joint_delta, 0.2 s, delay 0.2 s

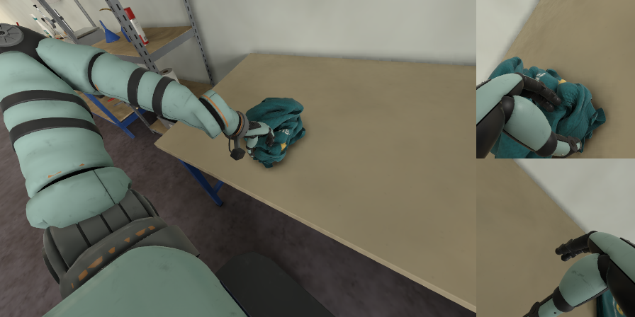R joints 143 60 -70 120 -120 119 -129, 402 -52 323, 0 0 -100, 100 0 0, 81, tips 13 -10 103, 18 89 104, 3 90 105. L joints -11 123 20 143 72 -47 86, 418 250 66, 0 0 -100, -97 26 0, 48, tips 13 -9 104, 18 -69 105, 3 -70 105. Torso joints 134. Base. Head 42 42. Camera 197 57 430, 35 50 -80, 64 -74 -19

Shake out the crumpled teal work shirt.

L473507502501465515507499t500500500i500500500m500500501
